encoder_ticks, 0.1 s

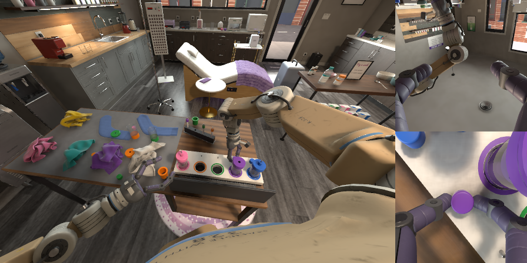R joints 79 21 -125 49 -71 21 8, 374 -357 899, -30 -10 -95, -37 93 1, 20, tips 0 -17 146, 0 20 146. L joints 39 40 -89 107 14 8 -47, 350 4 1080, 36 -93 0, 93 36 0, 69, tips 0 43 146, 0 -42 147. Torso joints 640. Base. Head -22 46. Camera 79 -10 1513, 65 -27 -71, -38 -93 1
2952,2288,625,2602,1235,2292,2141,20,0,-17,146,0,20,146,2491,2501,1039,3270,2213,2138,1517,69,0,43,146,0,-42,147,640,0,0,2048,1797,2570

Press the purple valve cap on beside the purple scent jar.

2951,2288,625,2602,1236,2291,2141,26,0,-21,146,0,23,146,2491,2501,1039,3270,2213,2138,1517,69,0,43,146,0,-43,146,640,0,0,2048,1798,2570
